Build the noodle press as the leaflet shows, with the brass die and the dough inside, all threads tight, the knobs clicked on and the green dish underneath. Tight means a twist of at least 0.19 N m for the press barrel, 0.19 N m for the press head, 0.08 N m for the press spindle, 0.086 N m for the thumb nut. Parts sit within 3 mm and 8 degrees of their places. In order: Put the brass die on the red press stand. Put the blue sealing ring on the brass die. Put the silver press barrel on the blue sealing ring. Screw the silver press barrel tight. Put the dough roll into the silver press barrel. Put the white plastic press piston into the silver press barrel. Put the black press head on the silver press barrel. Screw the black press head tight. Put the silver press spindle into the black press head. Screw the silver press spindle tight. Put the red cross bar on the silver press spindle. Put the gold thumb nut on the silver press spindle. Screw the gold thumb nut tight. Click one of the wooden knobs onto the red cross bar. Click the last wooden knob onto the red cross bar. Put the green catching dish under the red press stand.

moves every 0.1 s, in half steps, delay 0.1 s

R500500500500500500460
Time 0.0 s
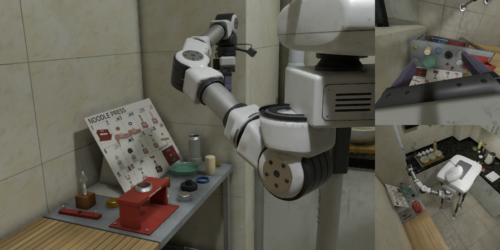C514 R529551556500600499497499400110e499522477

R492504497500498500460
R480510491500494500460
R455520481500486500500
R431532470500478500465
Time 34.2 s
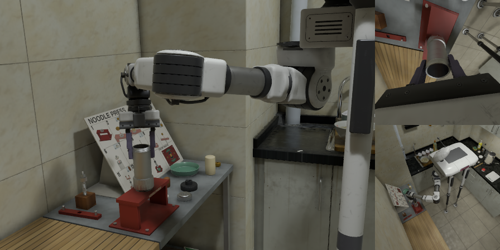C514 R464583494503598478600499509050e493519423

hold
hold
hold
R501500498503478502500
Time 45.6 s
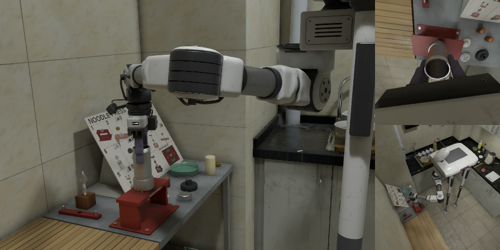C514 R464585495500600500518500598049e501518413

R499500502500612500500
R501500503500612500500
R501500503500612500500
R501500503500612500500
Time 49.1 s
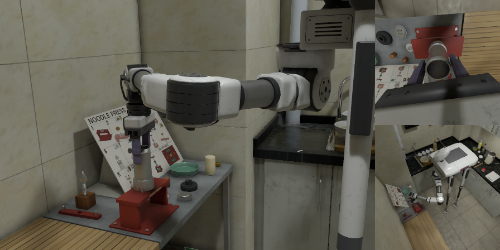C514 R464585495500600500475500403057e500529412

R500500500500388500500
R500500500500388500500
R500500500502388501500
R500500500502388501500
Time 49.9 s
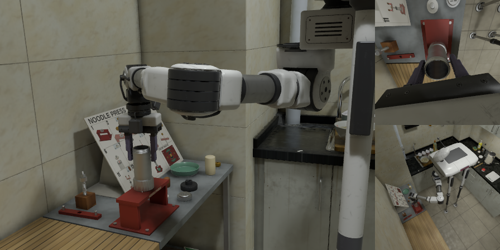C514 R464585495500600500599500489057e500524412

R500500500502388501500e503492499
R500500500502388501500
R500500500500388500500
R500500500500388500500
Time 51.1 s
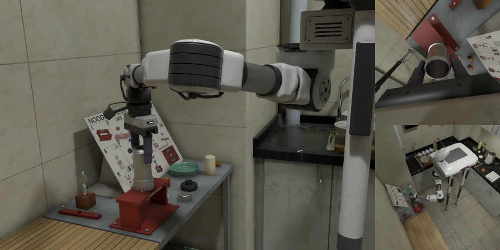C514 R464585495500600500441500581057e501514414

R500498500502388501500
R500498500500412500500
R500500500500454500500
hold
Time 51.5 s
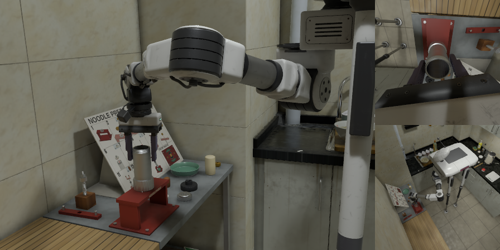C514 R464585495499600500400499509057e502509415

R500500500
R500500500501502498484
hold
R500500500500500500500
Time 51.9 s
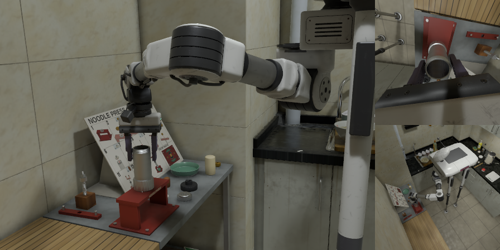C514 R464585495500600500400500503057e502509415

hold
hold
hold
R502500501499524502500e497510501
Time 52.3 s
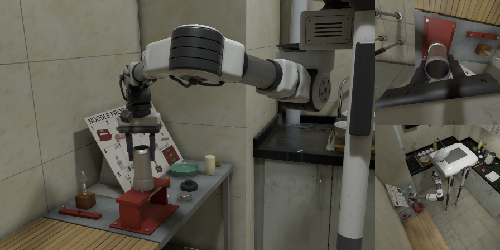C514 R464585495500600500400500503049e502509415

R502500501499568502490
R502500501499602502500
R502500501499612502500
R502500501499614502500
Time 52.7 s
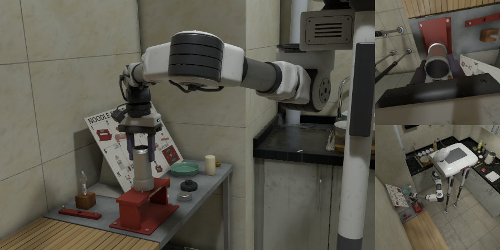C514 R464585495500600500409500542049e502512414

R502500501499616502500
R502500501500616500500e497528493
R502500501500616500500
R502500501500614500500
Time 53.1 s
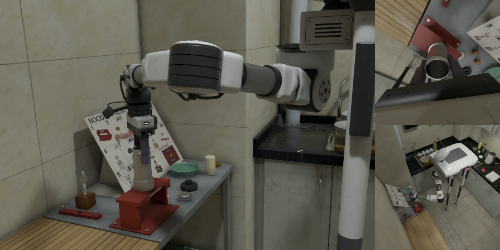C514 R464585495500600500468500595049e501516413

R502500501500614500500
R502500501500616500500
R502500501500616500500
R502500501500616500500
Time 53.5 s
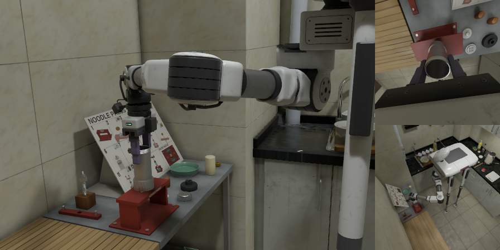C514 R464585495500600500547500588049e501520413

R502500501499614502500
R502500501499614502500
R502500501499616502500e497518501
R502500501499616502500
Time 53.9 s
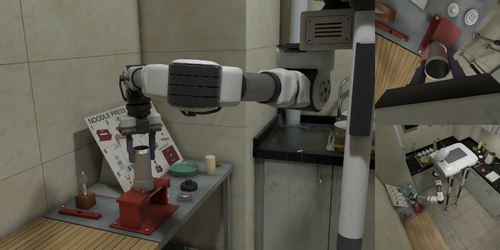C514 R464585495500600501596499526049e501523412

R502500501499616502500
R502500501499614502500
R502500501499614502500
R502500501499616502500
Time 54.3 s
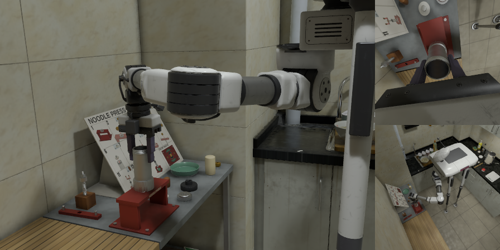C514 R464585495501600500585499448049e500526412

R502500501499616502500
R502500501499616502500
R502500501499616502500e499518497
R502500501499598502500
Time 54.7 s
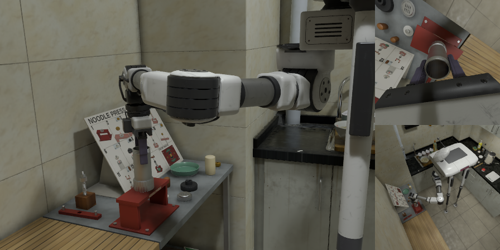C514 R464585495501600500521500402049e500528412

R502500501500568500500
R502500501500544500500
R502500501500528500500
R499500502500518500500
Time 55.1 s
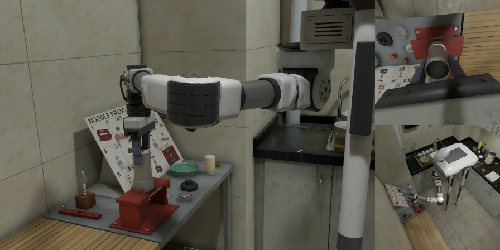C514 R464585495500600500470500404050e500530412

R499500502500514500500
hold
hold
hold
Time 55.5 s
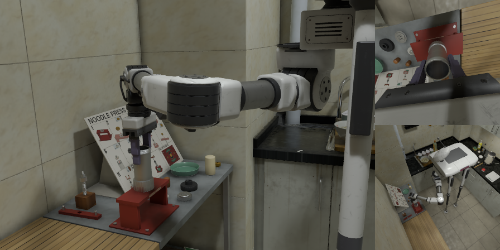C514 R464585495500600500462500407050e500530412

R501500503500502500512
hold
hold
R500500500
hold
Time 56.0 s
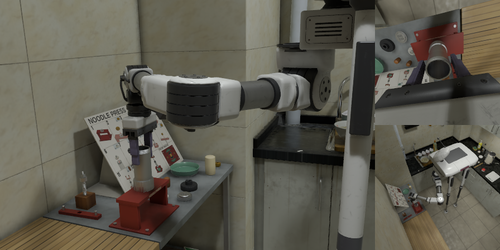C514 R464585495500600500462500408062e500530412

hold
hold
hold
R500482500
R500462500
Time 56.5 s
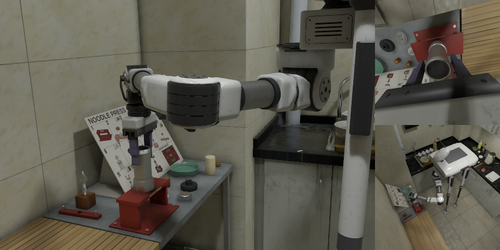C514 R464585495500600500461500408062e500530412

R501428503
R504402508500500500493
R516390526
R532402546
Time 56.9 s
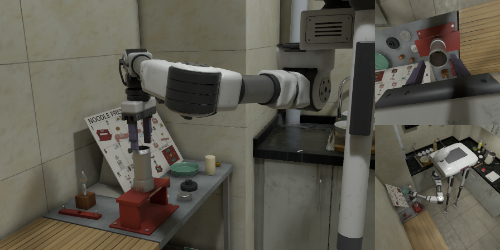C514 R464572496500600500461500408062e500523413

R548444574
R559490594500502500500
R565526603
R565544600
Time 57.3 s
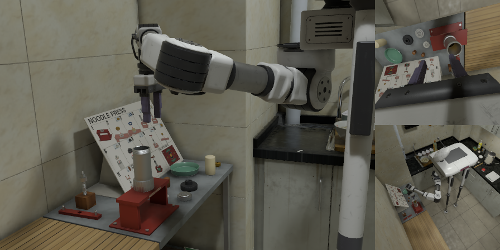C514 R473559509500600500461500408055e494514423

R563552599
R563552599
R563552599
R563552599501502498500
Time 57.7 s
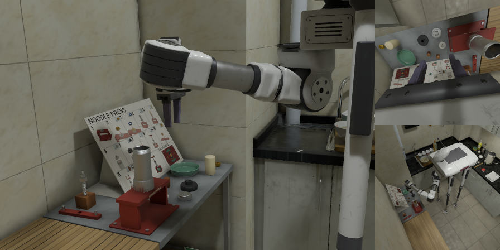C514 R486569530500600499461499408055e485515440

R561552598
R562552596
R563552599
R563552599
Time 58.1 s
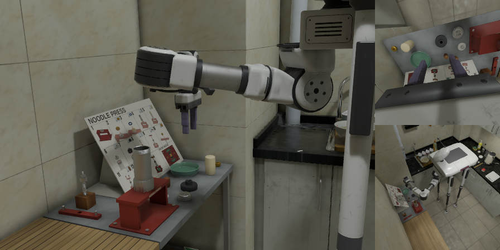C514 R499580551500600499460499408055e479518463

R561556595
R558562588
R543578571
R529590549
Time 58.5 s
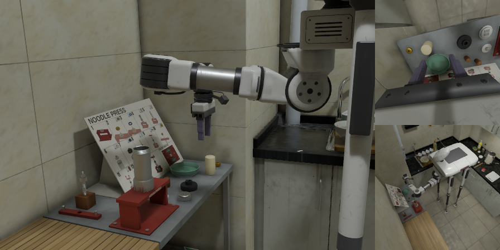C514 R512592570500600499460499408055e479524487

R513576523
R504550508
R499524502
R498512499
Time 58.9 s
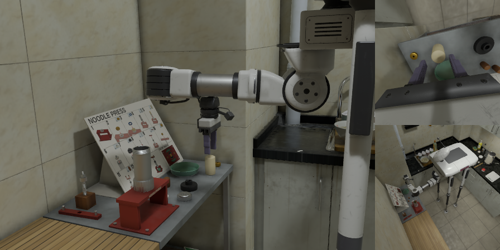C514 R516607577500600499460499408055e481531496

hold
hold
hold
hold
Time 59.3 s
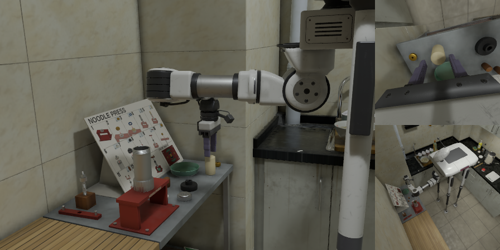C514 R516608577500600500460500408055e481532496

R498510499500502500500
R497522498
R498528499
R500526500
R500516500
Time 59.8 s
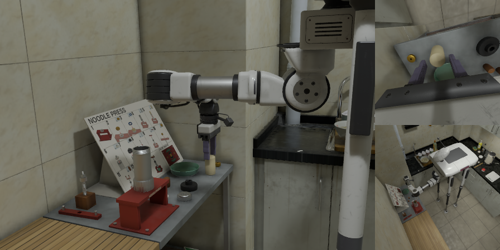C514 R515612576500600499459500409055e481534495

hold
hold
R500500500500500500478
hold
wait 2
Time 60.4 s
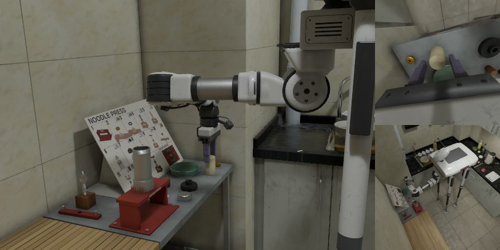C514 R515614576500600500459500409055e481535496

hold
hold
hold
hold
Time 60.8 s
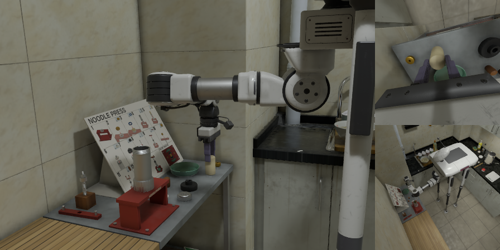C514 R515614576500600500459500409036e481535496

hold
R500500500500500500497
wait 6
R500484500
R499464497
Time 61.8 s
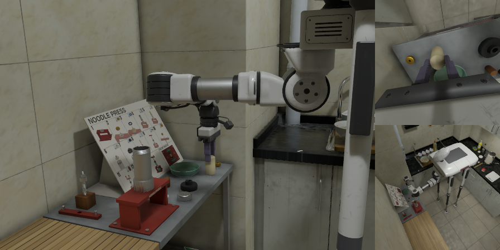C514 R515614576500600499459500409033e481535496

R492432487
R484410474
R470404452
R457414432e490460413
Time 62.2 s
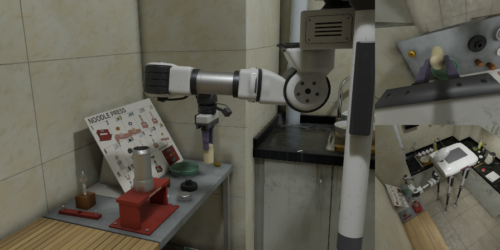C514 R513599573500600500459500409033e480528491

R446428417
R440438410
R440442408
R440442408
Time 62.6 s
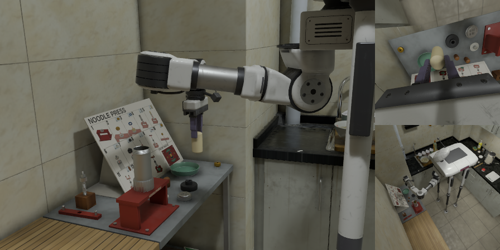C514 R502584556500600500459500409033e479520471

R440442408
R440442408
R440444408
R440442408
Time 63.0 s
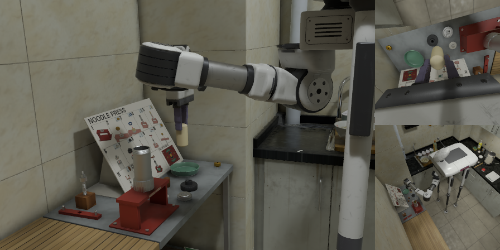C514 R489572536500600500459500409033e482516449

R438442406
R438442406
R440442408
R441444409
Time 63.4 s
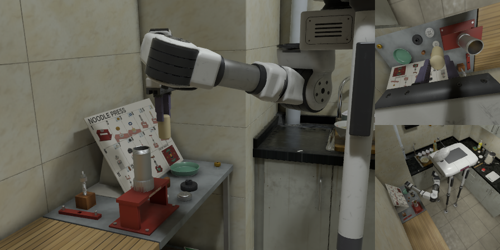C514 R477560517500600500459500409033e490513430

R442454412
R448468420
R466494447
R484518477
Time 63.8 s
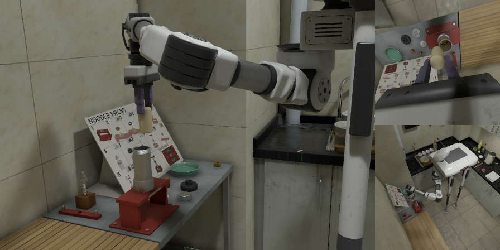C514 R466552500500600500459501409033e498512419

R496522495
R498512499
hold
hold
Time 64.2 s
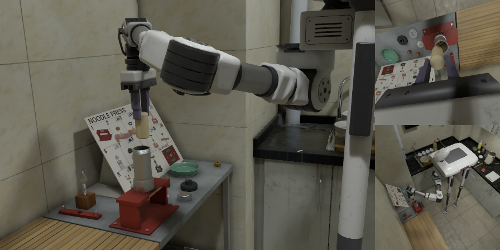C514 R465555498500600500459500409033e499514417

hold
R497512491
R492524483
R492530483
R495528489
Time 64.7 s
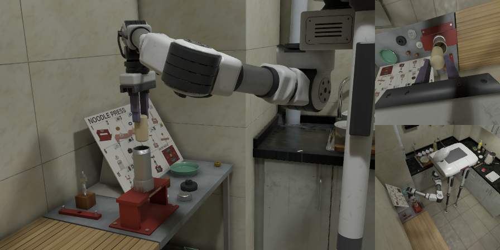C514 R464558496500600500459500409033e500516415

R499528494
R499530497
R500544500
R500556500
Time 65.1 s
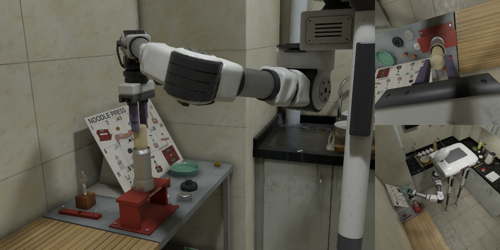C514 R463564495500600500459500409033e500519414

R500556500
R500544500
R500524500
hold
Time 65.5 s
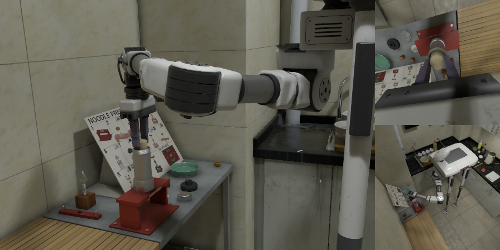C514 R463575495500600500459500409033e500525413

R500500500
hold
R500500500500500500517
hold
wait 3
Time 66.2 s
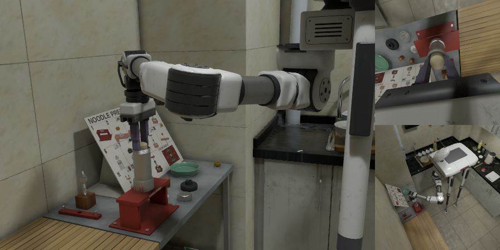C514 R463576495500600500459500409034e500525413

hold
hold
hold
R502484501
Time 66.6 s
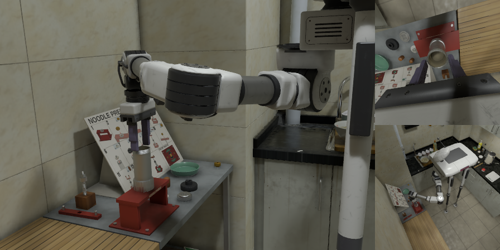C514 R463576495500600500459500409050e500525413

R503468507500494500481
R509458523500470500500
R512460542500442500500
R519476561500420500500
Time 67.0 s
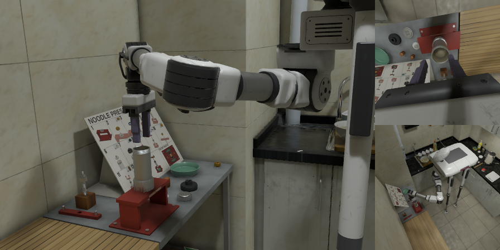C514 R464570497500600500467500406050e499522414

R522496574500406500500
R524510577500398500500
R523522579502398501500
R522548574502404501500
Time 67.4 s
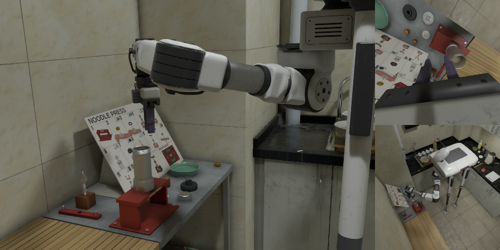C514 R469569513500600499539499408031e493515425

R521576568503412499500
R516600550503434499500
R510616531502456501500
R504624515500478500500
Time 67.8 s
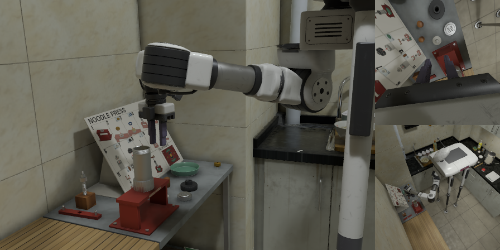C514 R473586525500600499581500442031e487516436

R503624507501490498500
R499620502
R500610500502500501500
R500582500
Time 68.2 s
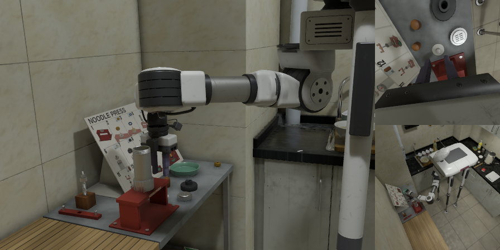C514 R473611527501600500585499448031e484528440

R500550500
R500524500
R501510498
R500502500
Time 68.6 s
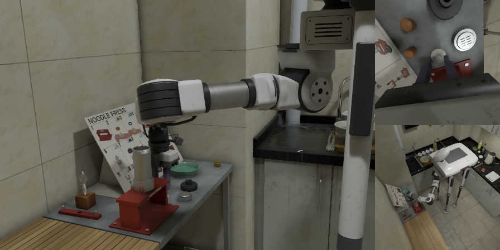C514 R473621527500600500585500448031e483535441

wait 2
R501508498
R502516497
R501520498
R500520500
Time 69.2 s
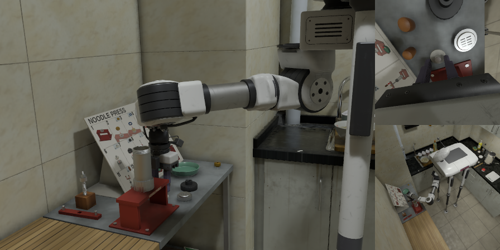C514 R474623526500600500585500448031e483536441

hold
R500504500
hold
R500500500500500500479
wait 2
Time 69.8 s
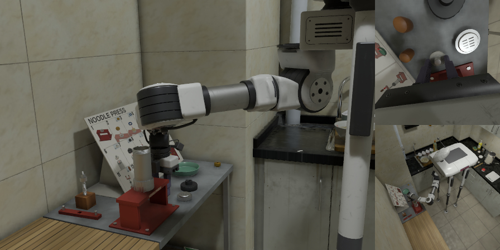C514 R473625526500600500585500448031e483537441

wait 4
R500500500500500500495
hold
R500500500500500500504
hold
R500490500
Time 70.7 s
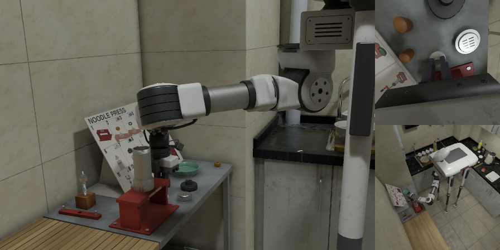C514 R474625526500600500585500448015e483537441

R500474500
R500444500
R500410500
R501384496
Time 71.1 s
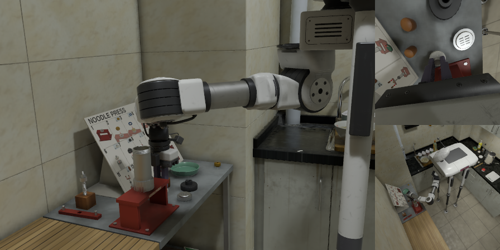C514 R474617527500600500585500448014e483534441

R498374489
R493374478e520440470
R485378465
R481384450
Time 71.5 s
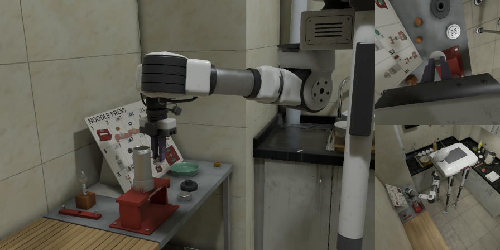C514 R472591523500600500585500448014e486520436

R475390437
R472398427
R468404420
R466426416
